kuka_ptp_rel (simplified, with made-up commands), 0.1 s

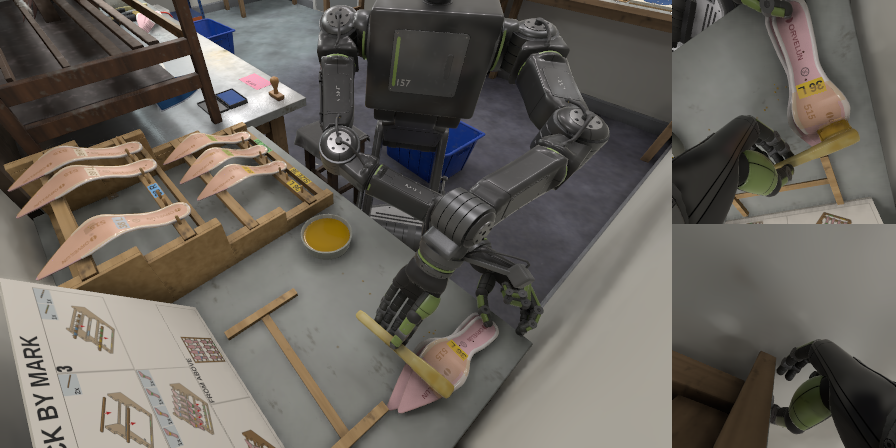R joints 61 -7 -94 64 -29 -39 21, 597 214 818, 98 -2 -21, 4 100 7, 40, tips 14 19 124, 23 74 126, 6 75 125, -10 40 66, -22 39 60. L joints 83 10 -82 52 -102 65 22, 698 24 872, 80 -38 -47, 48 -7 87, 3, tips 14 -41 122, 22 -57 126, 4 -62 125, -14 -62 123, -28 -65 110. Torso joints 331. Base. Camera 924 -16 1387, -65 -16 -75, -23 97 -1

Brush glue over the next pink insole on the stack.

R: GRIP(40.3)
L: PTP_REL {A1 -0.06, A2 0.19, A3 -0.13, A4 0.71, A5 -0.18, A6 -0.03, A7 0.59}
L: GRIP(0.0)
